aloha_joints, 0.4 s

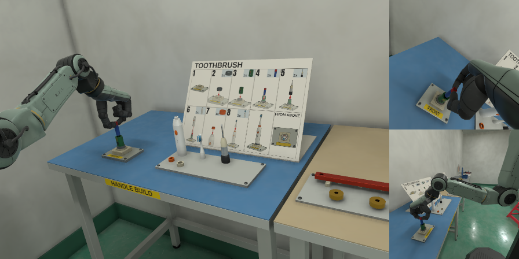R joints -34 -1 111 -11 -73 19, 497 262 106, 2 2 -100, 96 27 3, 2, tips 22 39 128, 25 67 131, 8 54 76, -14 52 67. Torso joints 745. Camera 48 -705 445, 59 73 -35, 74 -66 -13
[-0.600, -0.024, 1.941, -0.200, -1.270, 0.331, 0.02, 0.022, 0.039, 0.128, 0.025, 0.067, 0.131, 0.008, 0.054, 0.076, -0.014, 0.052, 0.067, 0.745]

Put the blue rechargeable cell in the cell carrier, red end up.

[-0.602, -0.039, 1.887, -0.210, -1.198, 0.347, 0.00, 0.022, 0.045, 0.126, 0.026, 0.061, 0.128, 0.008, 0.053, 0.076, -0.014, 0.052, 0.067, 0.745]
